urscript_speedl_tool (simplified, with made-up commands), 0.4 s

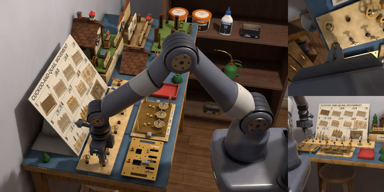R -143 1108 939, 1 100 0, 21 0 98, 6. Camera 1160, 0 65 76, 100 0 0

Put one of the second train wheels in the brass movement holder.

speedl(in_tool([0.000, 0.000, -0.014, 0.00, 0.00, 0.00]), a=5)
rq_move(255)
